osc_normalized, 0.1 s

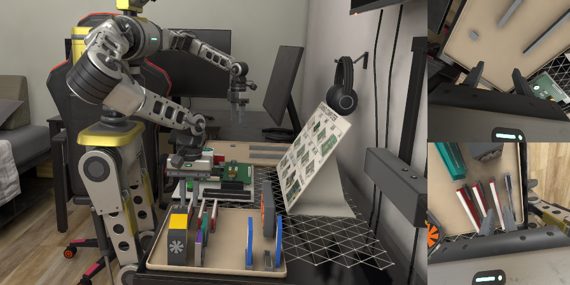R 268 -303 820, 0 0 -100, -100 1 0, 20. L 381 392 911, 0 0 -100, 47 -88 0, 62. Base. Camera 392 -1267 1228, -6 97 -25, 100 7 2

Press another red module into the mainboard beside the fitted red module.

[0.001, -0.001, -0.038, 0.000, 0.000, 0.000, 0.63, 0.000, 0.000, 0.000, 0.000, 0.000, 0.000, -0.13, 0.000, 0.000, 0.000]
